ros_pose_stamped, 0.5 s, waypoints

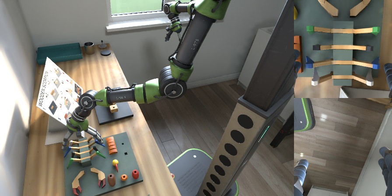R 646 -265 208, 0 0 -100, 100 0 0, 126, tips 0 -75 146, 12 74 147, -12 74 147. L 330 627 80, -20 8 -98, 41 91 -1, 126, tips 0 84 140, 12 -83 142, -12 -83 142. Base. Camera -266 764 851, 57 -49 -66, -63 -77 3
right_pose: {position: {x: 0.6459, y: -0.2652, z: 0.2078}, orientation: {x: -0.707, y: -0.707, z: 0.001, w: 0.001}}
right_gripper: {position: 0.1261}
right_thumb: {thumb_x: 0.0000, thumb_y: -0.0748, thumb_z: 0.1456}
right_index: {index_x: 0.0115, index_y: 0.0736, index_z: 0.1467}
right_middle: {middle_x: -0.0115, middle_y: 0.0736, middle_z: 0.1467}
left_pose: {position: {x: 0.3296, y: 0.6271, z: 0.0803}, orientation: {x: -0.208, y: -0.972, z: -0.017, w: 0.107}}
left_gripper: {position: 0.1261}
left_thumb: {thumb_x: 0.0000, thumb_y: 0.0838, thumb_z: 0.1403}
left_index: {index_x: 0.0115, index_y: -0.0828, index_z: 0.1417}
left_middle: {middle_x: -0.0115, middle_y: -0.0828, middle_z: 0.1416}
base: {forward: 0.0000, left: 0.0000, turn_left: 0.000}

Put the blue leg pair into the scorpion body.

right_pose: {position: {x: 0.6460, y: -0.2653, z: 0.2077}, orientation: {x: -0.707, y: -0.707, z: 0.000, w: 0.001}}
left_pose: {position: {x: 0.3296, y: 0.6270, z: 0.0802}, orientation: {x: -0.208, y: -0.972, z: -0.017, w: 0.107}}
left_gripper: {position: 0.1201}
left_thumb: {thumb_x: 0.0000, thumb_y: 0.0665, thumb_z: 0.1483}
left_index: {index_x: 0.0115, index_y: -0.0834, index_z: 0.1415}
left_middle: {middle_x: -0.0115, middle_y: -0.0627, middle_z: 0.1500}
